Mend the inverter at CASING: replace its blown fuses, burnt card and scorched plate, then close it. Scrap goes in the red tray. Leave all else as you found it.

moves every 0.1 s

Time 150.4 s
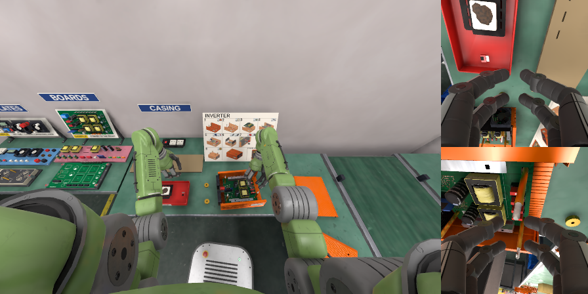C552 R541681328488587452598517507025t519479646i518520646m482520647r482480646e548612282 L437670340521598501492500600012t519514646i518486646m482486647r482514647e446626266 E507552

R500506499 L422499487500500502500
L424499484
L428499481500500502500
L433499479
L437499479500500503500
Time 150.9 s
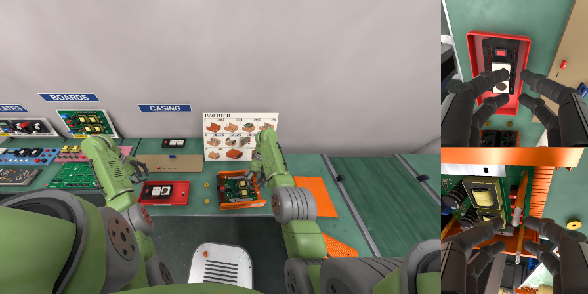C552 R541682328488587452598517507025t519479646i518520646m482520647r482480646e548613282 L399670332520598502492500600012t519514646i518486646m482486647r482514647e435621270 E507552

L442499480
L450499482
R501500499 L459499485
L472498489
L484498493
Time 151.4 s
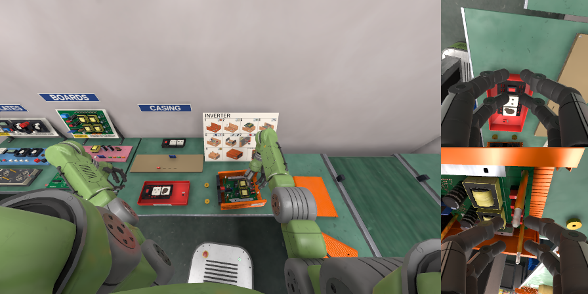C552 R541683328488587452598517507025t519479646i518520646m482520647r482480646e548613282 L377670324518598501492500600012t519514646i518486646m482486647r482514647e424617272 E507552

L493499496
L499499498
hold
hold
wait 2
R502499498
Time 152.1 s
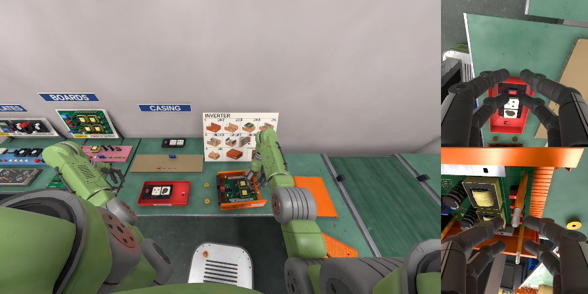C552 R541683328488587452598517507025t519479646i518520646m482520647r482480646e548613282 L376670324518598501492500600012t519514646i518486646m482486647r482514647e423617272 E507552

R503500498
hold
hold
hold
R501507499500499500500
R502515500 Le500496500
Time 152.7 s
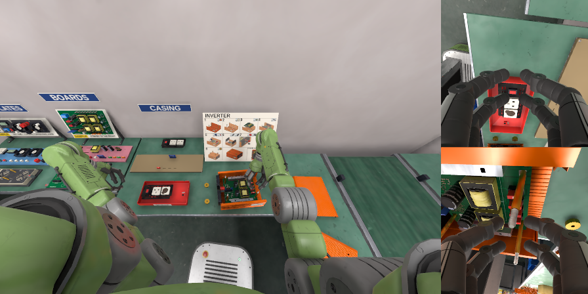C552 R541684328488587452598517507025t519479646i518520646m482520647r482480646e548614282 L376670324518598501492500600012t519514646i518486646m482486647r482514647e423617273 E507552

R502517500501499500500
R502514500
R501510499
R501507499
R501504499
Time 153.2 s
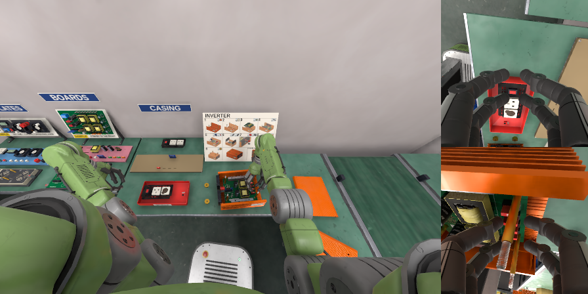C552 R542691328489587452598517508025t518479646i518520646m482520647r482480646e548619283 L376670324518598501492500600012t519514646i518486646m482486647r482514647e423616272 E507552

R501503498
hold
Rt500499501i500498501m500497500r500502501
Ri500496500m500495500r500504500
Ri500495500m500495500r500505500
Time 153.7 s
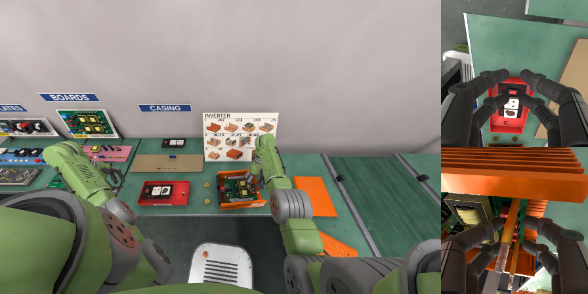C552 R542691329488587453598518508023t518479647i518518647m482517647r482482647e549619283 L376670324518598501492500600012t519514646i518486646m482486647r482514647e423616273 E507552

Rt501499500i500495500m500495500r500506500
Ri500495500m500495500r500505500
Ri500495500m500495500r500505500
Ri500495500m500495500r500505500
Ri500495500m500495500r500505500
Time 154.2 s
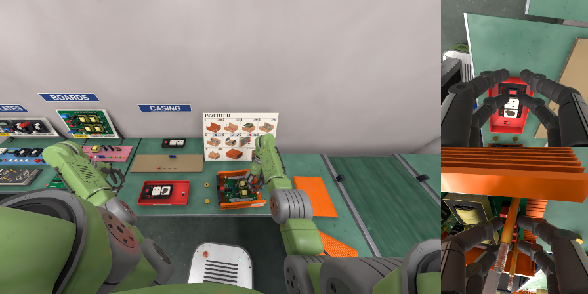C552 R542691329488587453598518508016t518479646i518511647m482510647r482489647e549619283 L376670324518598501492500600012t519514646i518486646m482486647r482514647e423616273 E507552

Ri500499500m500495500r500505500
Rm500494500r500506500
Rt500515495i500476488m500479488r500521488
Rt500531485i500457469m500461469r500539469
Rt500541473i500448450m500452450r500548450
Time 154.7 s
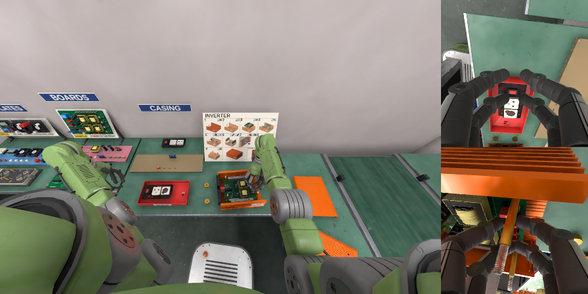C552 R542691328489587453598517508013t518480646i518509646m482504645r482495645e549619283 L376670324518598501492500600012t519514646i518486646m482486647r482514647e423616273 E507552

Ri500449451m500453452r500547452
Rt500540474m500453453r500547453
R500500498507499501500i500448451
R501499497515499502500
R501497496518500502500
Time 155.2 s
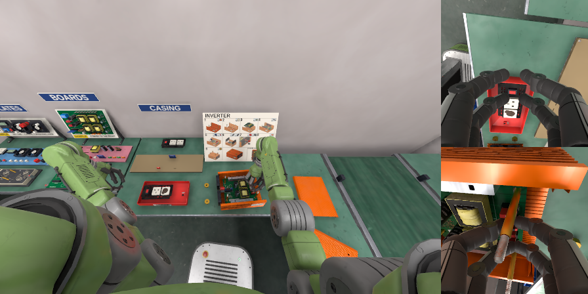C552 R542691328488593465598516511005t518486643i518507646m482504645r482496645e548622275 L376670324518598501492500600012t519514646i518486646m482486647r482514647e423616272 E507552

R500496495517500502500t501533478
R500496497511500502500
hold
hold
Rt500531480i500453454m500454457r500546457
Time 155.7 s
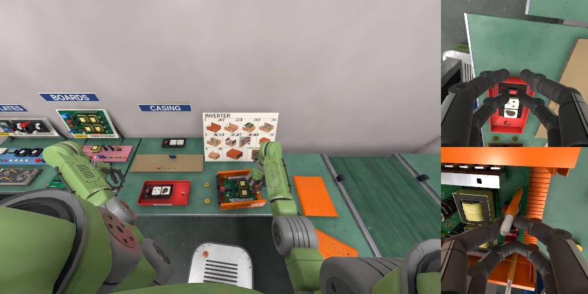C552 R542690328487597478598517513003t519487643i518506646m482504645r482496645e549626265 L376670324518598501492500600012t519514646i518486646m482486647r482514647e423616273 E507552

Rt500526485i500457463m500459466r500541466
Rt500521489i500463472m500465474r500535474
Rt500515494i500470480m500472482r500528482
R501491499501502500500t500513495i500473483m500474485r500525485
R501477499501505499500m500474484
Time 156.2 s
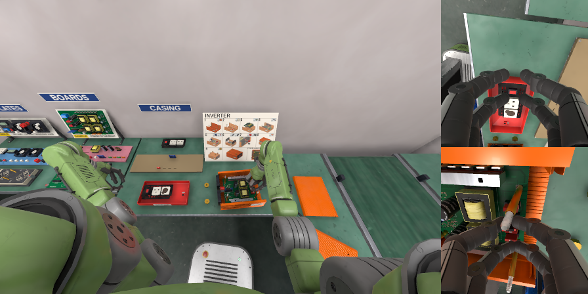C552 R542688328486597479598516511003t519485645i518504645m482505645r482495645e549626265 L376670324518598501492500600012t519514646i518486646m482486647r482514647e423616273 E507552

R501462499500512499500
R500452498500522498500t499518491i500473481m500471481r500529481
R492454497501530498500t499522488i500468476m500466476r500534476
R478465496501532499500t500526485i500464470m500462470r500538470
R463480495500532499500t500530482i500460465m500458464r500542465
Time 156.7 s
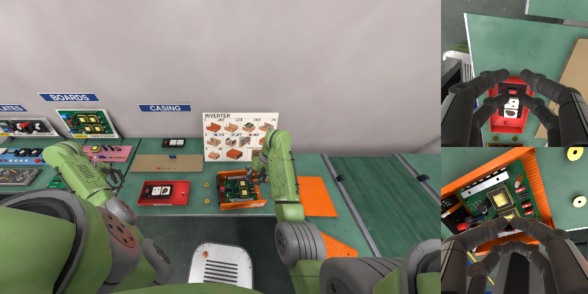C552 R535667328481598489593514465003t519484645i518503645m482505645r482495645e548620260 L376670324518598501492500600012t519514646i518486646m482486647r482514647e423616273 E507552

R451493495499532500500t500533479i500457459m500455459r500545459
R444500494499532501500t500536475i500454453m500452453r500548453
R442502494499532502500
R442503494499531503500
R442502494499532504500r500547453e488519499
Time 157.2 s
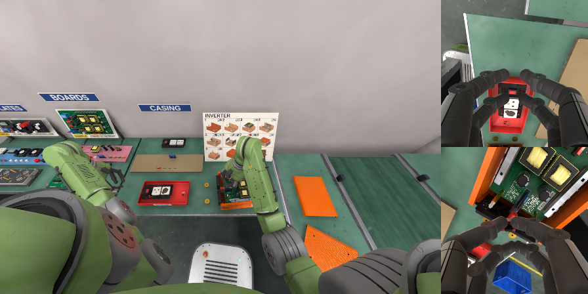C552 R504667326476597500557514419003t519484645i518503645m482504645r482496645e542632257 L376670324517598501492500600012t519514646i518486646m482486647r482514647e423616273 E507552

R442502493498532505500
R443504494498532505500
R443507496498532506500
R443511496498531507500
R443513497497531508500
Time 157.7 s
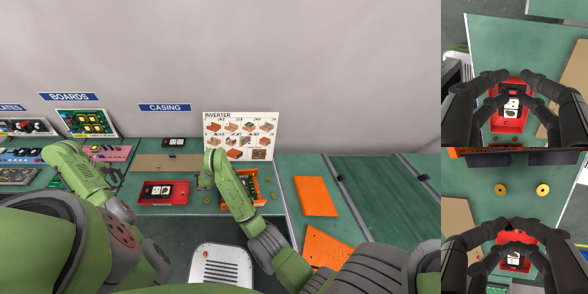C552 R472670324471595511500512401003t519484645i518503645m482504645r482496645e534639258 L376669324518598501492500600012t519514646i518486646m482486647r482514647e423616273 E507552

R444514497497531508500
R445515498497531509500
R445517498497531510500
R453520498497526509500
R468523498498517507500
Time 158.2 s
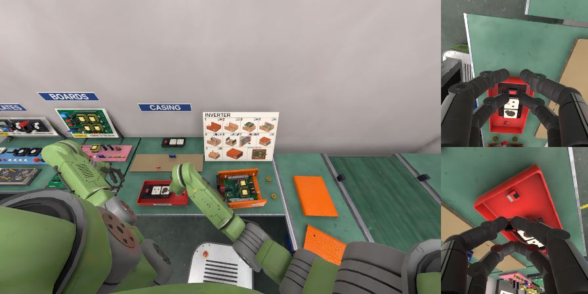C552 R445680323466592522449502414003t519484645i518503645m482504645r482496645e523642260 L376669324518598501492500600012t519514646i518486646m482486647r482514647e424616273 E507552

R483525499499509505500
R494526499
R500522500
R502515500
R501508500501500500500t500533479i500457459m500456460r500544460
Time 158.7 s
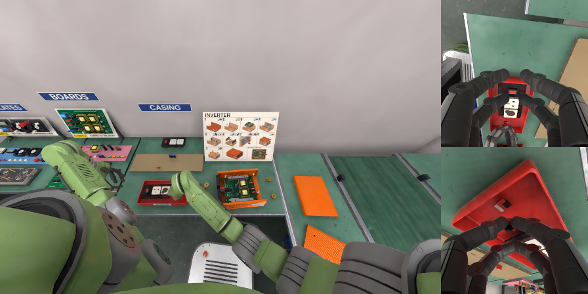C552 R441691323465591523445500417003t519484645i518503645m482504645r482496645e522643259 L376669324518598501492500600012t519514646i518486646m482486647r482514647e423616273 E507552

Rt500518491i500478482m500477483r500523483
Rt500498500i500509499m500508499r500492499
R501499499t500491502i500521502m500520502r500479502
Rt499488503i500524503
Rt500491502i500517502
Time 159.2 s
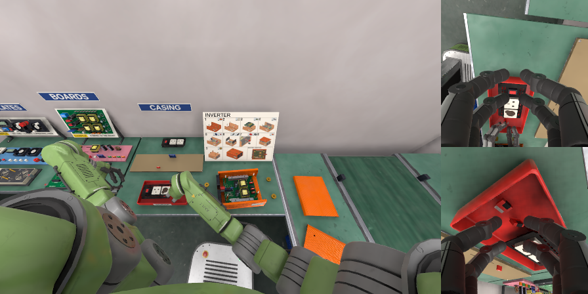C552 R441691323465591524445500417032t518475647i518523647m482521646r482478646e522644259 L376669324518598501492500600012t519514646i518486646m482486647r482514647e423616273 E507552

Rt500498500i500506500
Rm500503500r500498500
Ri500499500
hold
R501491499
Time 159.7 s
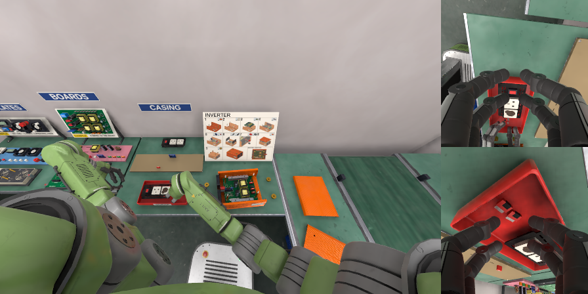C552 R442691323465591524445500417034t519475646i518525646m482525647r482475647e522644259 L376669324518598501492500600012t519514646i518486646m482486647r482514647e423616273 E507552

R501477499
R501468499
R501466498
R501473499
R500486499
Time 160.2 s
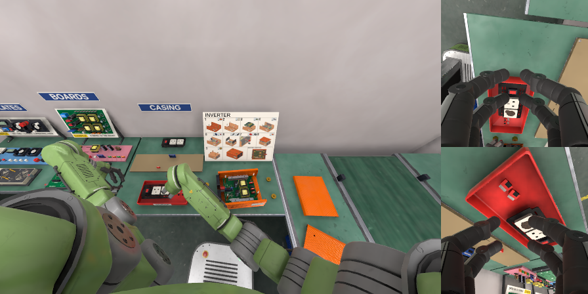C552 R442676323465590524445500417034t519475646i518525646m482525647r482475647e521641260 L376669324518598501492500600012t519514646i518486646m482486647r482514647e423616273 E507552

hold
hold
hold
R508498500499501500500t500504500i500496500m500496500r500504500 L506501504
R516496502498503500500t500511497i500485496m500484495r500516495 L512504512
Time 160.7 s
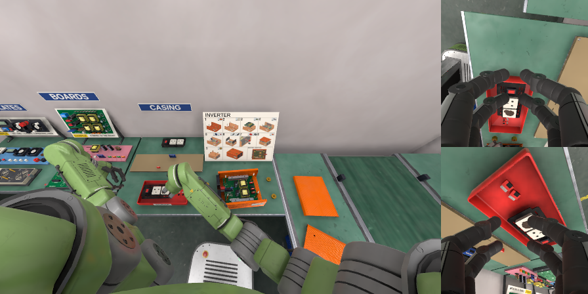C552 R444676323465591523444500417030t519477646i518523646m482523647r482477646e521641261 L378670326518598501492500600012t519514646i518486646m482486647r482514647e424616273 E507552

R528493504497505499500t500501500i500499500m500498500r500502500 L521509523500501500500
R539490505496507498500t500506498i500491497m500490497r500510497 L530512532500502499500
R547489506494509498500t500497502i500504502m500505502r500495502 L535515537500503499500
R550490508494509498500 L536515540501503499500
R553491508495509498500i500505502 L536515540501502499500
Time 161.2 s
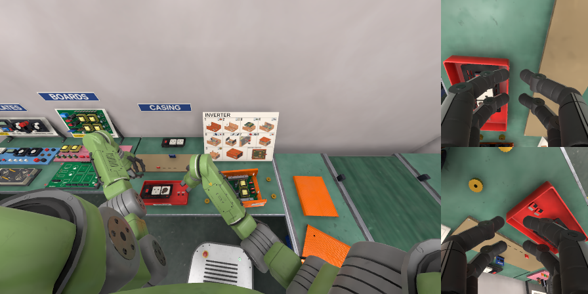C552 R466671327470593520432494427024t519480647i518520646m482520646r482481646e529642259 L394677345519598500497501600012t519514646i518486646m482486647r482514647e427621281 E507552

R556492508495509497500 L535515539501502499500
R559494508494509497500 L532514535501502499500
R562497508494510497500 L527511530501502499500
R565498508495510497500 L519508521
R567499507495510497500e509497499 L512504512e502498507
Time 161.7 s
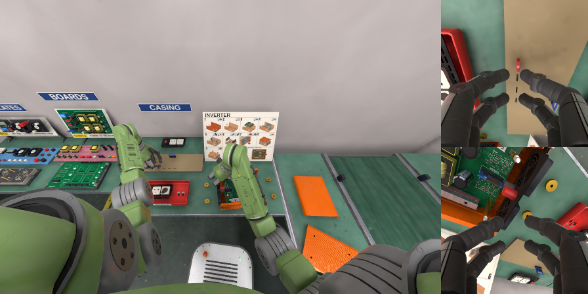C552 R499669331477596515420490441026t519479647i518521646m482521646r482479646e539641257 L408684361521598499500501600012t519514646i518486646m482486647r482514647e429623291 E507552

R568499506495509496500 L506501504
R569499505495509496500
R570499503496510496500
R570499502496510496500
R571499501495510496500
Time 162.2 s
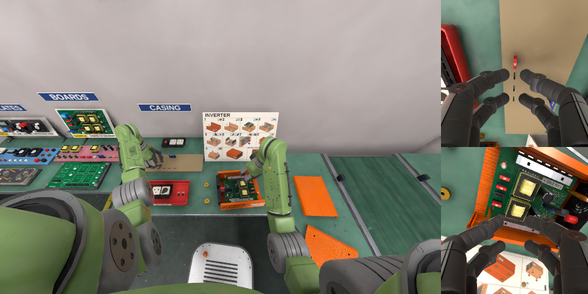C552 R536669334485598510410490457026t519479647i518521646m482521646r482479646e547639256 L409685362521598500500500600012t519514646i518486646m482486647r482514647e429622292 E507552

R572499499496510496500
R571499498496510496500
R569499496496510495500
R568498495496510495500
R567499494497510495500
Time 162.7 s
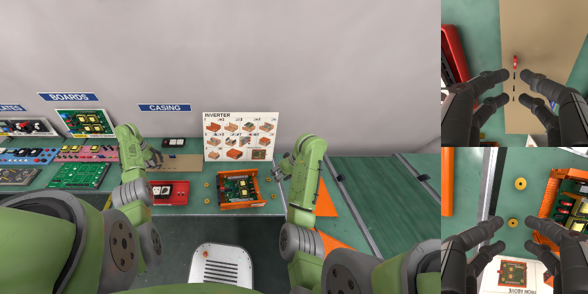C552 R573668332492600505404493475026t519479647i518521646m482521646r482479646e555633260 L409685362521598500500500600012t519514646i518486646m482486647r482514647e429622292 E507552

R566499494497510495500
R563499493497510495500
R556498494497509496500
R546499495498507496500
R532499496499505497500
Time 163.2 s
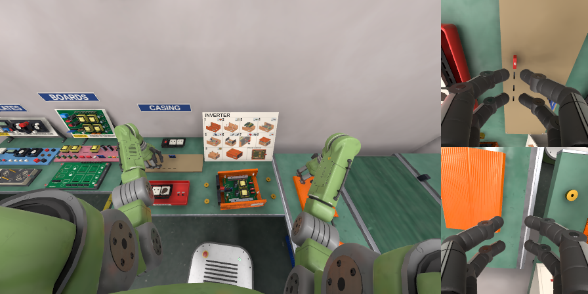C552 R602668329499600501400499490026t519479647i518521646m482521646r482479646e564630265 L409684362521598500500500600012t519514646i518486646m482486647r482514647e429622292 E507552

R519499497499503498500
R509498498
hold
R500500499
R500500499
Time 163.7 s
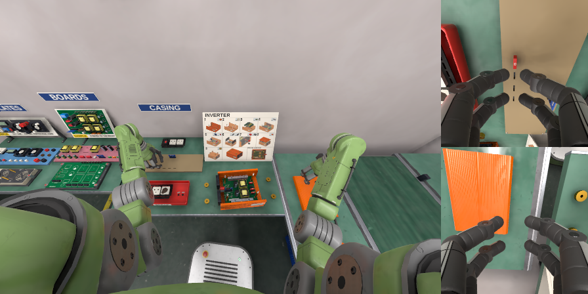C552 R606668329500600500400500492026t519479647i518521646m482521646r482479646e567629267 L409685362521598500500500600012t519514646i518486646m482486647r482514647e429622292 E507552

L500501499
L502511499
L503521499
L502520499
L501513499
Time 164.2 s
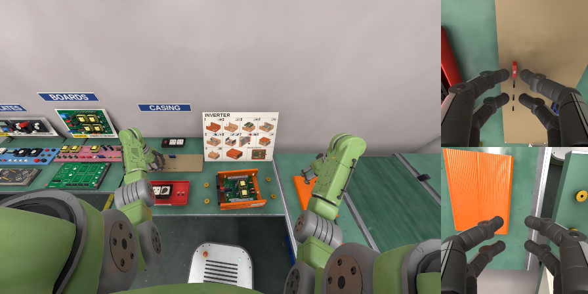C552 R606668329500600500400500492026t519479647i518521646m482521646r482479646e567629266 L409692362521598499500501600012t519514646i518486646m482486647r482514647e429625292 E507552

L501506498
hold
L500500499
Lt500498500i500502500m500503500r500497500
L500499499t500496500i500505500m500505500r500495500
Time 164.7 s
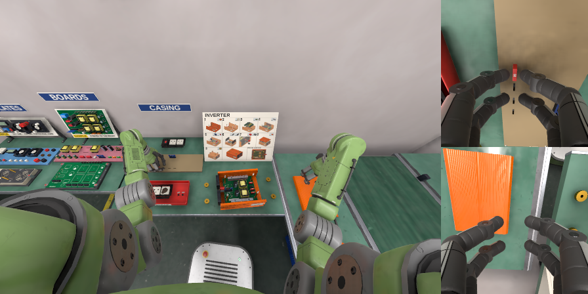C552 R606668329500600500400500492026t519479647i518521646m482521646r482479646e567629267 L409693362521598500500500600010t519513646i518487646m482487647r482513647e429626292 E507552

Lm500505500r500494500
Lt500496500i500505500m500506500r500494500
Lt500496500i500505500m500506500r500494500
Lt500500501i500501499m500503499r500498499
Lt500493496i500512494m500511494r500488494
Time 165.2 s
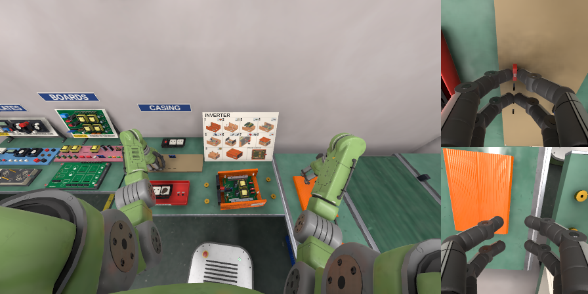C552 R606668329500600500400500492026t519479647i518521646m482521646r482479646e567629267 L410693362521598500500500600003t519510647i518491647m482493647r482507647e429626292 E507552

Lt500485492i500523487m500522487r500477487
Lt500479488i500530482m500529481r500470481
Lr500471481
Lt500479488m500529482r500471481
hold
hold
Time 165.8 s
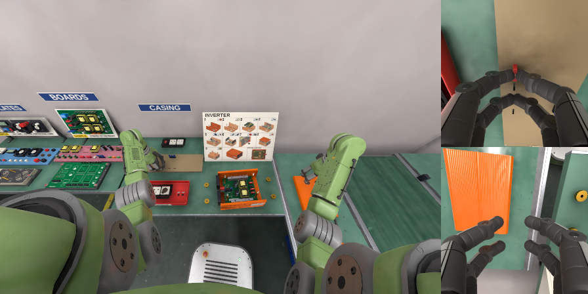C552 R606668329500600500400500492026t519479647i518521646m482521646r482479646e567629266 L410693362521598500500500600000t519508646i518493645m482495645r482504646e429626292 E507552

L500495499
L500489499
L500484499
L500481499
L500484499
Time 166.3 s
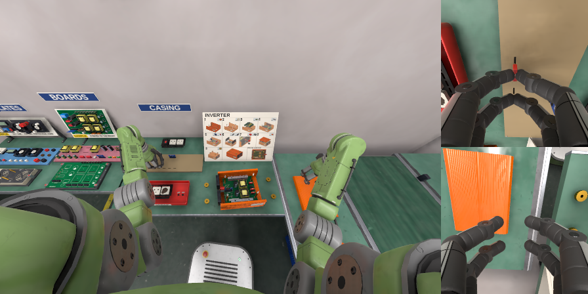C552 R606668329500600500400500492026t519479647i518521646m482521646r482479646e567629266 L410686362521598500500500600000t519508646i518493645m482495645r482504646e429624292 E507552

L500489499
hold
L500498499
hold
hold
L508496497t500476486i500533479m500533478r500467477
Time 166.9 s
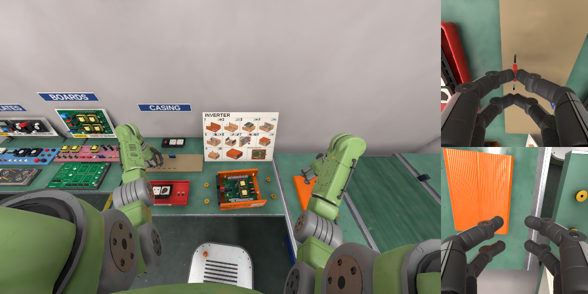C552 R606668329500600500400500492026t519479647i518521646m482521646r482479646e567629266 L410684361521598500500500600000t519508646i518493645m482495645r482504646e429623292 E507552

L518492495t500471481i500539471m500539470r500461469
L532486492i500540470m500539469r500460468
L545481489501499500500t500471480m500539469
L552478487
L554477487500499499500
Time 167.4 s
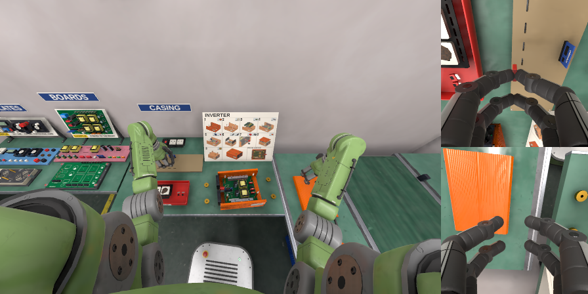C552 R606668329500600500400500492026t519479647i518521646m482521646r482479646e566629267 L431675357520598502499499600000t519507645i518493645m482495645r482504645e438625283 E507552

L555480487
L555484487500499499500
L556488487500499499500
L557492487500499499500
L558497486500499499500
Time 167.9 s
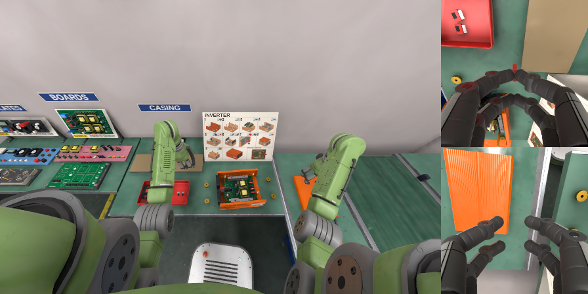C552 R606668329500600500400500492026t519479647i518521646m482521646r482479646e566629267 L462669350520598503496498600000t519507645i518493645m482495645r482504645e448626274 E507552

L558499486
L558500486500499499500
L558500486
L558500486500499498500e513503498
L558500486500498498500
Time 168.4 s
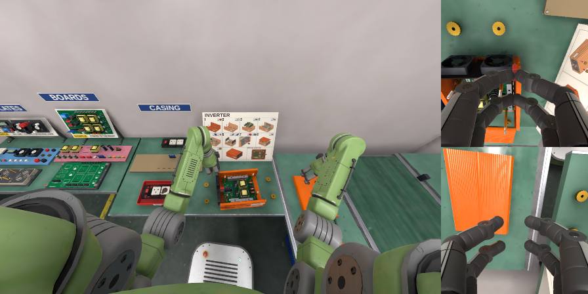C552 R606668329500600500400500492026t519479647i518521646m482521646r482479646e566629267 L493669343521598503494498600000t519507645i518493645m482495645r482504645e456630271 E507552

L558500486
L558499487501499499500
L558499487
L558500487501499499500
L558500487
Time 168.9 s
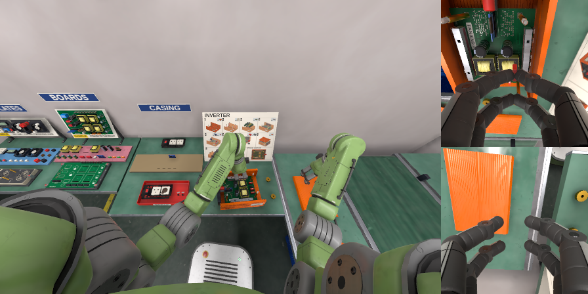C552 R606668329500600500400500492026t519479647i518521646m482521646r482479646e566629267 L525669335521598505492497600000t519507645i518493645m482495645r482504645e466631273 E507552

L556501487500499498500
L545509489
L531519492501499499500
L516527496
L505530499
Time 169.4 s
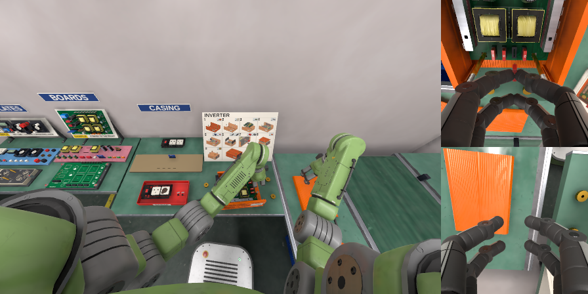C552 R605668329500600500400500492026t519479647i518521646m482521646r482479646e566629267 L543678331521598505491496600000t519507645i518493645m482495645r482504645e476632275 E507552

L499524500
L498515500500500499500
hold
L499501499
hold
hold
